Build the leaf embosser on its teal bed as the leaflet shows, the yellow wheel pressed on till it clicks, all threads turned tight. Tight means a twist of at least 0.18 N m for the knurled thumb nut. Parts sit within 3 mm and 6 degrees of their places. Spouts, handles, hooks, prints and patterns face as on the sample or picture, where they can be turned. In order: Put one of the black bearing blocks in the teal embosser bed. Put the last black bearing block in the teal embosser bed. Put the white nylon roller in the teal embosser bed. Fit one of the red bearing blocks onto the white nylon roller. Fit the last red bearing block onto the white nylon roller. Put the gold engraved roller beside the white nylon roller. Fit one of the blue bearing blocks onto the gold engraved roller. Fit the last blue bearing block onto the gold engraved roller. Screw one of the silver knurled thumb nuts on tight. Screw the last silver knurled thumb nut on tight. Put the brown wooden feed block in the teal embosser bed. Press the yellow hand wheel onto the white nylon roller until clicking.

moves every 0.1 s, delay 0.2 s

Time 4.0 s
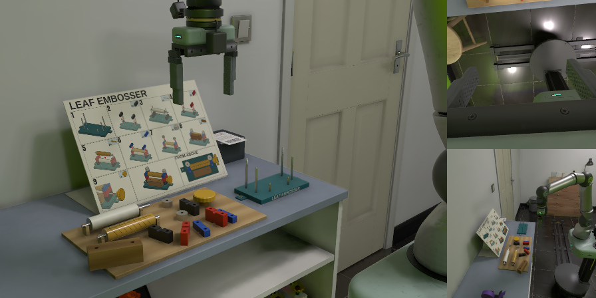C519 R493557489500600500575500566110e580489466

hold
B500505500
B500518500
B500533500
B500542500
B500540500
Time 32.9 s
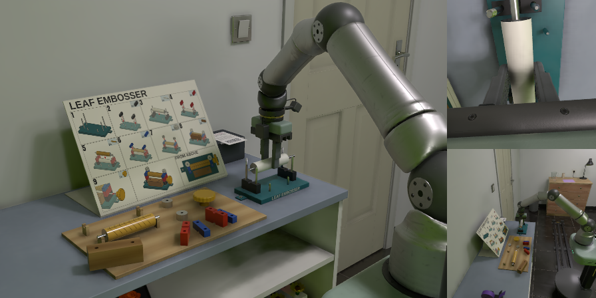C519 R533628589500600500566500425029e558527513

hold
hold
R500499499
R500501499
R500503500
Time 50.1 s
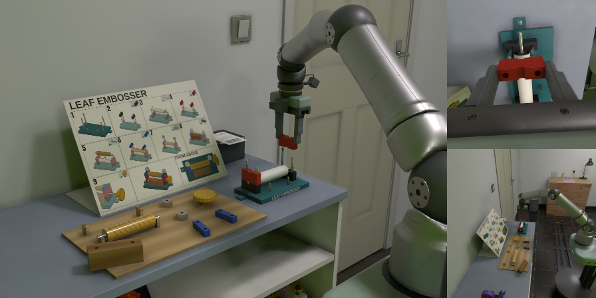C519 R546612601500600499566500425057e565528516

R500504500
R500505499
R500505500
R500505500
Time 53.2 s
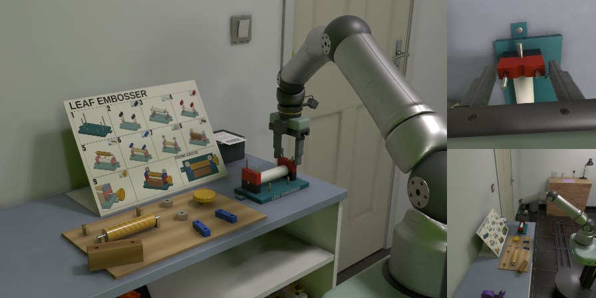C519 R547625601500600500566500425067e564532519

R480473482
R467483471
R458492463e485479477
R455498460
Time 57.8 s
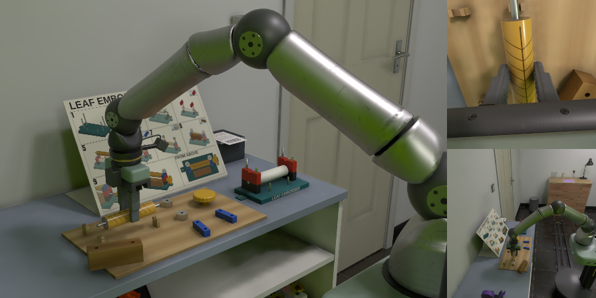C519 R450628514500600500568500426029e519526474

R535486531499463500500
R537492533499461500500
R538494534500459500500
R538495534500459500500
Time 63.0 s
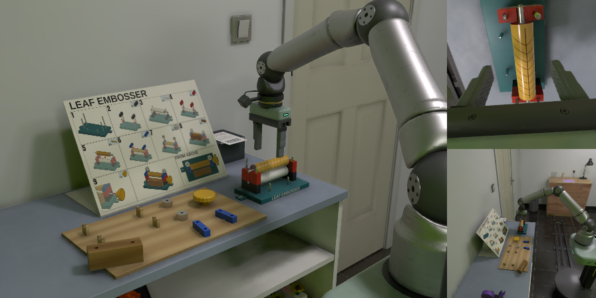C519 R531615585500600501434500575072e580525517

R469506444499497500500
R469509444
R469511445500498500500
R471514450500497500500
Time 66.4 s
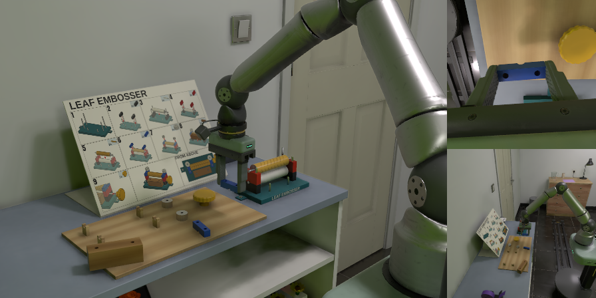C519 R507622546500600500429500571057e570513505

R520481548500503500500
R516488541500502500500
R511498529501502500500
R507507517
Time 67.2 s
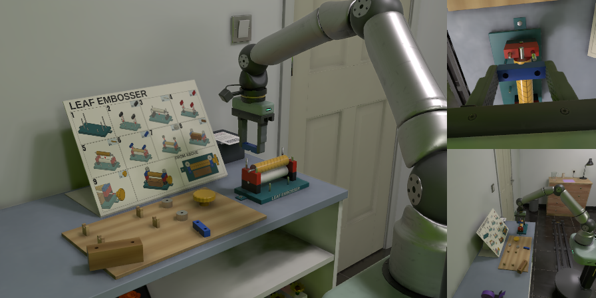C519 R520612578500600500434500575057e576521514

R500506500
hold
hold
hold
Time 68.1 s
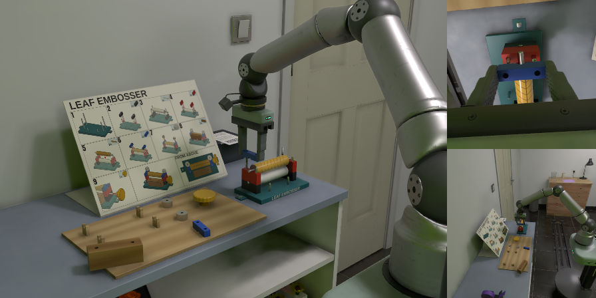C519 R520617578500600500434500575057e575523515

R500505500
R500505500
R500505500
R500505500
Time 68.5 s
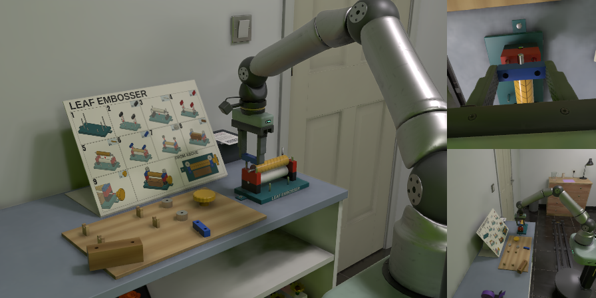C519 R520619578500600500434500575057e575523516

R500505500
R500505500
R500505500
R501505500
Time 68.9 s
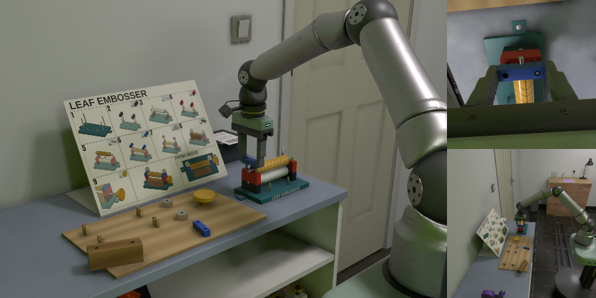C519 R520621578500600500434500575057e575524516

R501507500
R500500500500500500500
R500500500499500499500
hold
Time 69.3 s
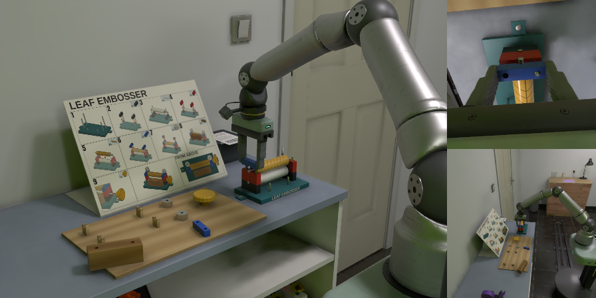C519 R520622578499600501434499575057e575524517

R500501500500500500500
hold
hold
hold
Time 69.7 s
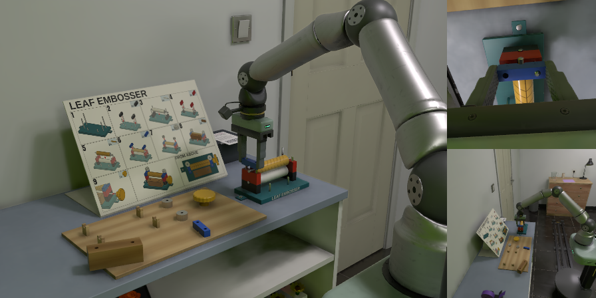C519 R520622578500600500434500575057e575525517

R501500500
R502500500
R502502500
R500503500
R500505500
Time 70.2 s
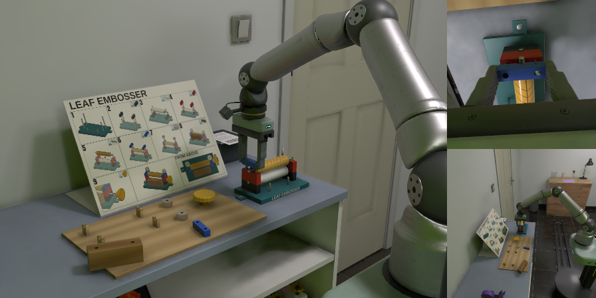C519 R520622578500600500434500575057e575524517

R500505500
R500505500
R500505500
hold
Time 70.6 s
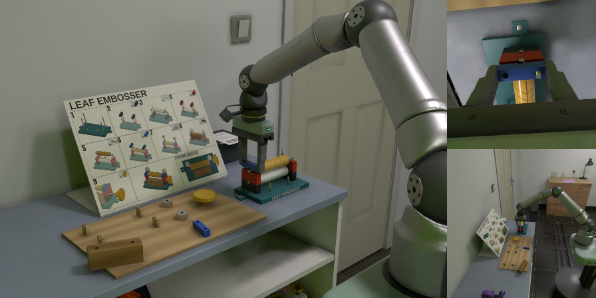C519 R520624578500600500434500575057e575525517

R500501500
hold
hold
R500501500500500500516
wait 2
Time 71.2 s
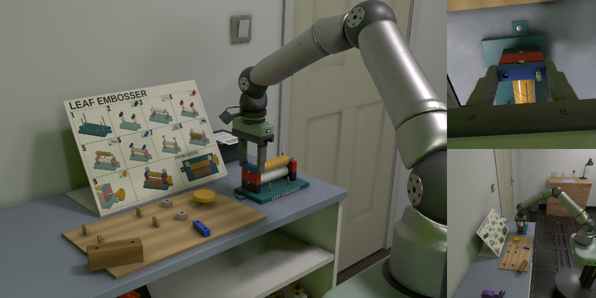C519 R520625578500600500434500575058e574526517

hold
R500497500
R500489500
R499481497
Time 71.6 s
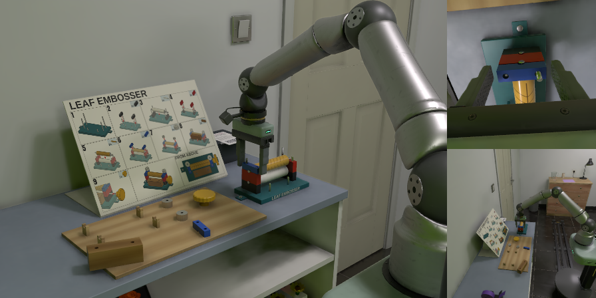C519 R520625578500600500434500575073e574526517

R494478488500501500500
R486480475500503500500
R478489460500504500500
R473500450499505500500
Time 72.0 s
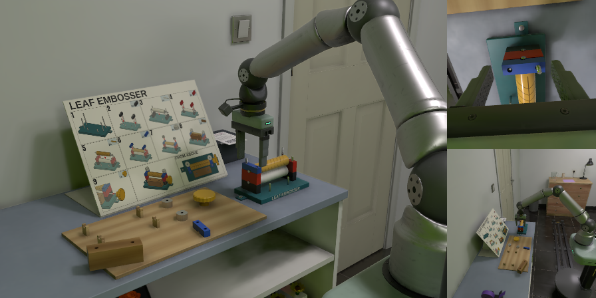C519 R519618575500600500434500575073e575522514

R470506445499505500500
R470509445500505500500
R470510445500506500500
R471511446500506500500
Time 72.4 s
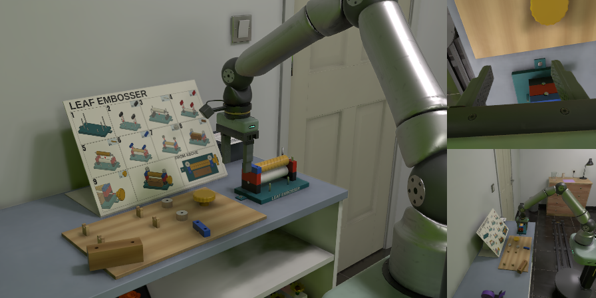C519 R506617551500600500441500581073e567512503

R473512450500505500500
R476514456499504500500
R482518466499503500500
R488521476500502500500
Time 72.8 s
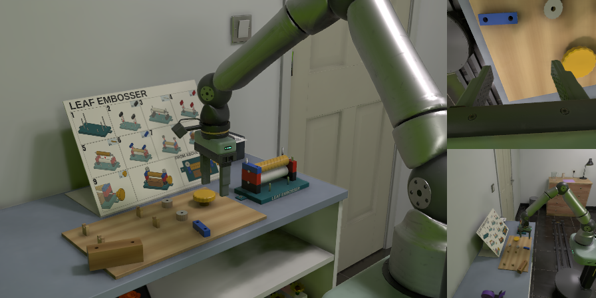C519 R495622531500600501447499585073e560509497

R494519488
R498515497
R500508501
hold
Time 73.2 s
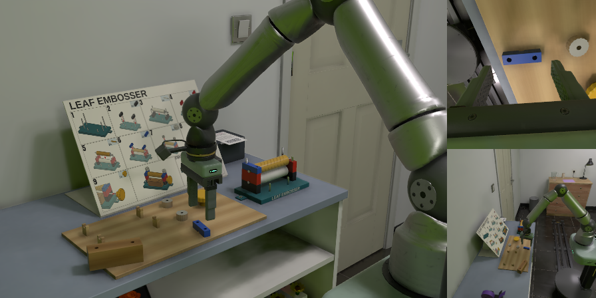C519 R489630520500600500450500587073e553512495

hold
R500508500
R500517500
R500520500
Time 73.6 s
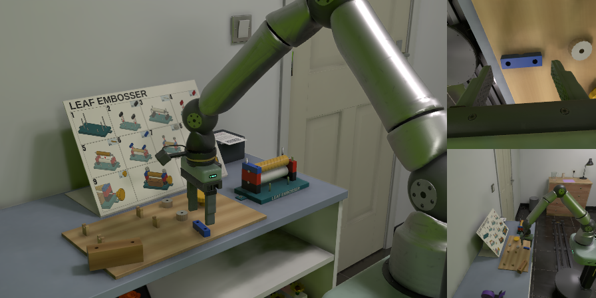C519 R489632520500600500450500587073e552513496

R500517500
R500510500
hold
hold
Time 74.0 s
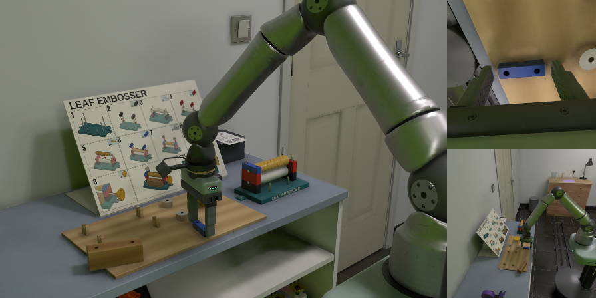C519 R489640520500600500450500587073e549516498

hold
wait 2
R500500500500500500460
R500500500500500500460
R500500500500500500460
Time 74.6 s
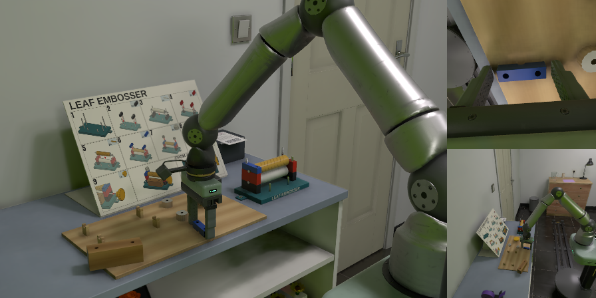C519 R489640520500600500450500587073e549517499

R500500500500500500490
R500495500500500500490e505499503
R500486500500500500490e509494500
R504475506e514488495
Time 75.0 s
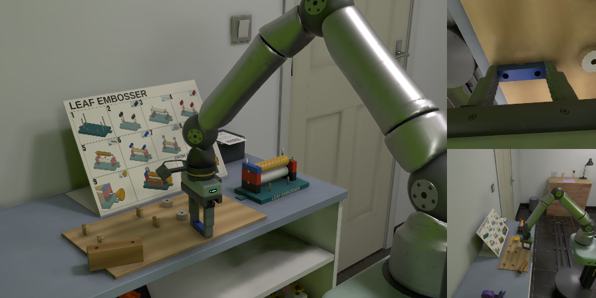C519 R489640520500600500450500587057e549517499

R509465513500499500500e520484494
R518464525499498500500e526485498
R527470538499497500500e529490504
R532478546500497500500e529496509
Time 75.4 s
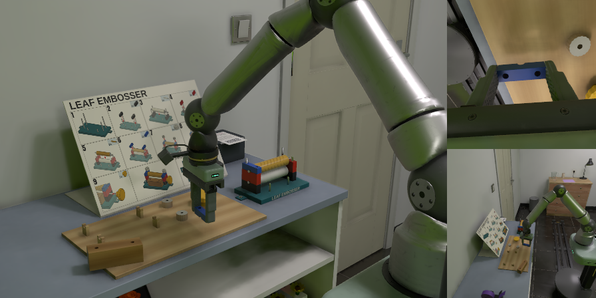C519 R492628524500600500449500586057e558510497

R536484550500497500500e527501512
R536488552500496500500
R536488552500496500500
R537488552501497500500
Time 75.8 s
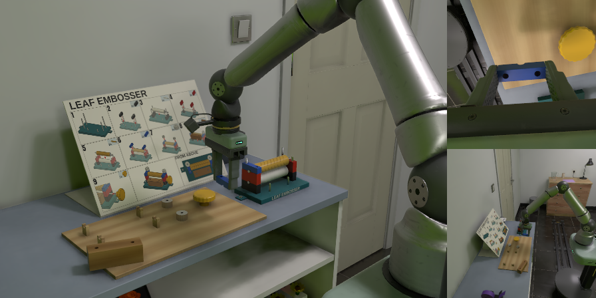C519 R505619542500600500445500584057e568510501

R537488552501497500500
R537489552500496500500
R536488551500496500500
R536489550501497499500
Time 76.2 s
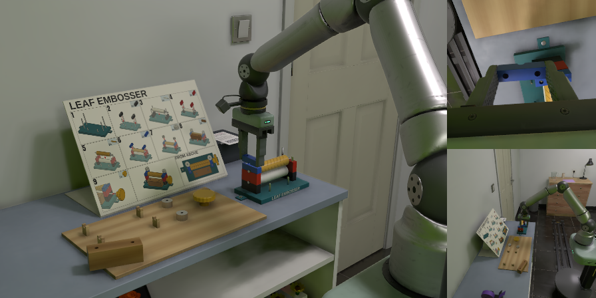C519 R521614565500600500441500581057e577513507

R534491548501497499500
R530494544500497500500
R526498537500497500500
R520504527
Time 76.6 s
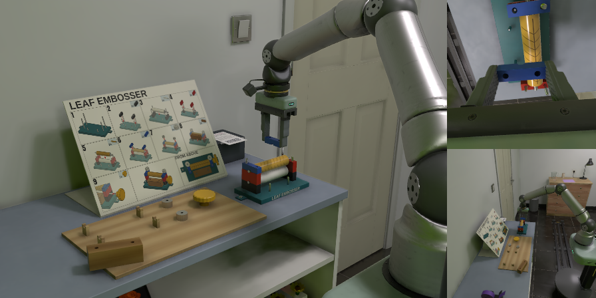C519 R537609588500600500436500577057e583521515

R512509516501499500500
R505512508
R501512503
R500511501
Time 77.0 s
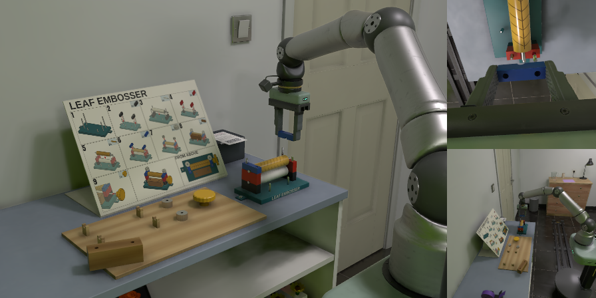C519 R546610600500600500434500575057e585530521

R500510500
R500507499
R499504499
hold
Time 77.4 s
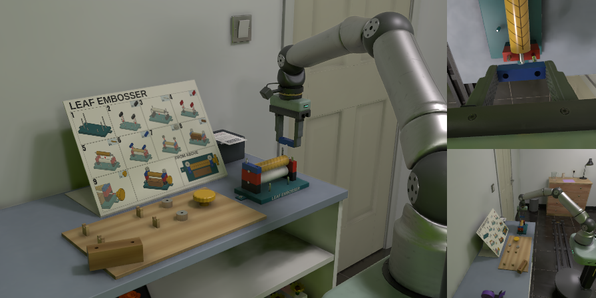C519 R547615601500600500434500575057e585532523

R500500500
hold
R500501500
R500503500
R500505500
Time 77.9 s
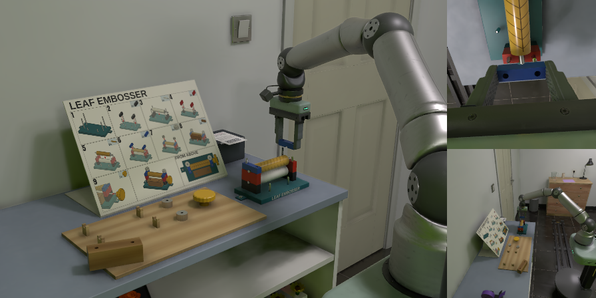C519 R546616601500600500434500575057e585532523

R500505500
R500505500
R500505500
R500505500
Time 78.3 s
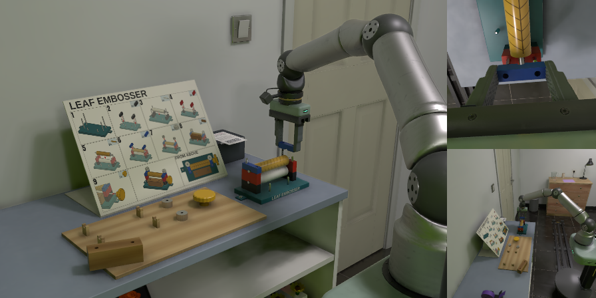C519 R546618601500600500434500575057e585533523

R500505500
R500505500
R500505500
R500505500
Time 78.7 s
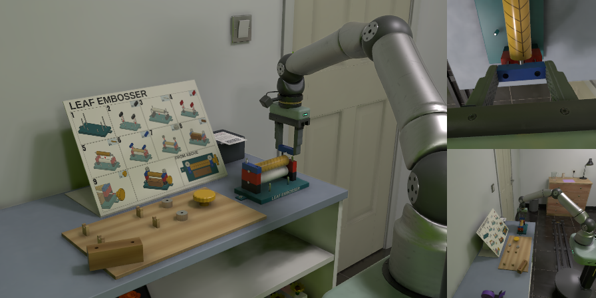C519 R546621601500600500434500575057e585534524

R500505500
R500505500
R500505500
R500505500
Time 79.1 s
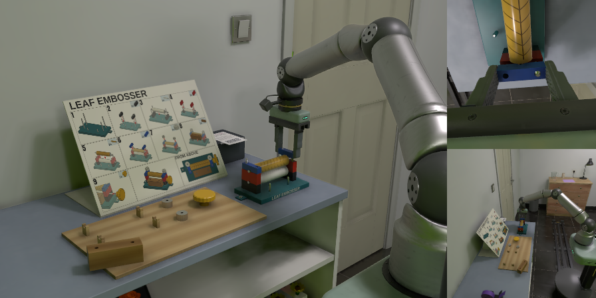C519 R546623601500600500434500575057e585534524

R500505500
R500504500
hold
hold
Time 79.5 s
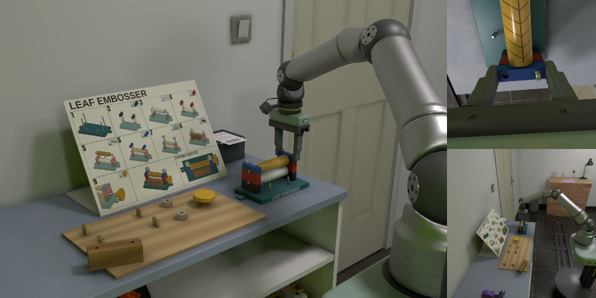C519 R546625601500600500434500575057e585535525

hold
hold
hold
R500501499
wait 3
R500501500500500500510
hold
hold
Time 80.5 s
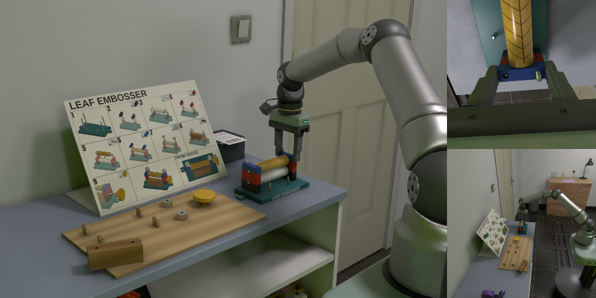C519 R546625601500600500434500575057e585535525

hold
R500494500
R500486500
R495478497
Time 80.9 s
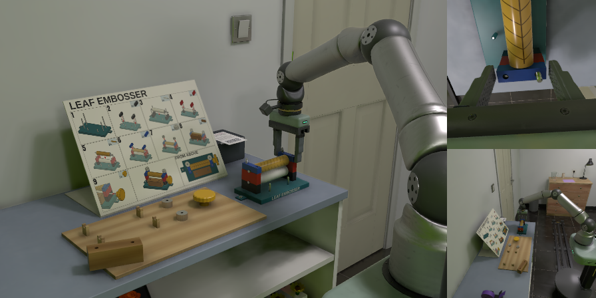C519 R546624601500600500434500575067e585535524

R485474492e497488493
R471477484
R457487476
R448497470
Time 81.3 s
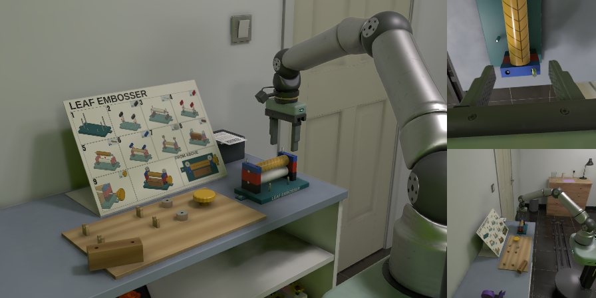C519 R542615598500600500434500575067e584531522

R445503468
R445506468
R444507468
R444506468
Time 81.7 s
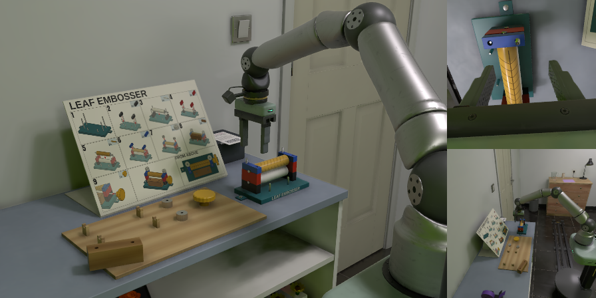C519 R516615583500600500434500575067e571527517

R444506468
R445507468
R445508468
R448509471
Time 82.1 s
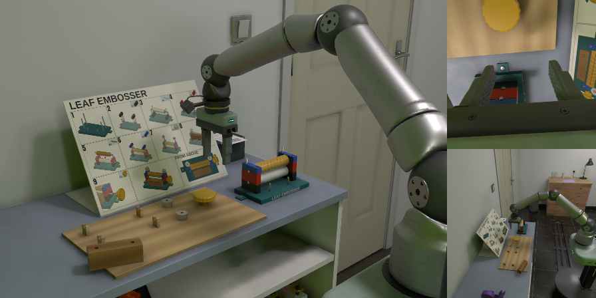C519 R494617570500600500434500575067e560528515

R453512473e471517495
R462517478
R473522485
R484523491
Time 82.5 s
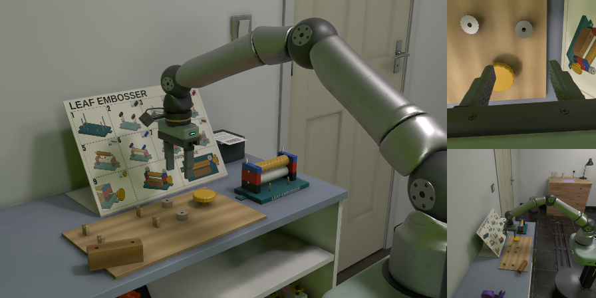C519 R472622557500600500434500575067e546534511

R494520497
R499513500
hold
R500501500
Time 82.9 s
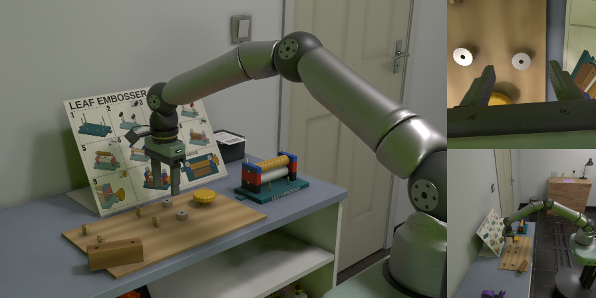C519 R466631554500600500434500575067e539540511

hold
hold
R501509500500500500478
R501517500
R500519500
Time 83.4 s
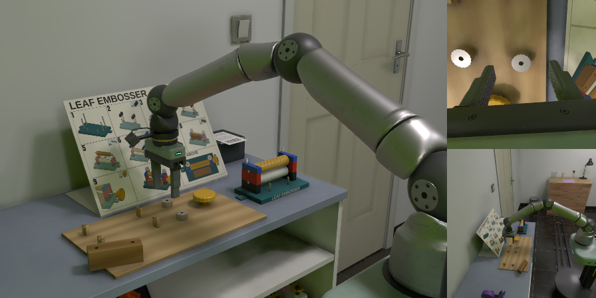C519 R466632554500600500434500575067e539541511

R500516500
R500510500
hold
hold
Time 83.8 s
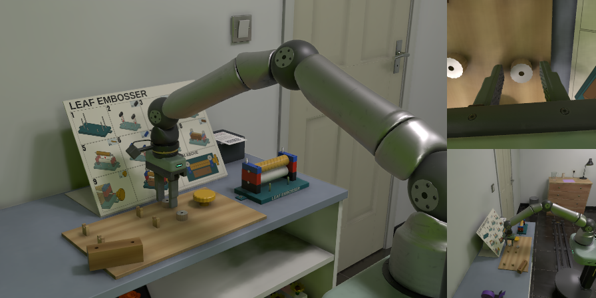C519 R466640554500600500434500575045e538545512

R500500500
hold
R500500500500500500460
R500500500500500500460
R500500500500500500467
hold
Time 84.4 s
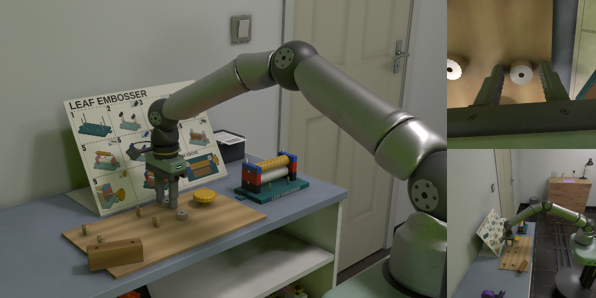C519 R466640554500600500434500575033e538545512

R500496500
R500488500
R502476501500499500500
R505464502500498500500
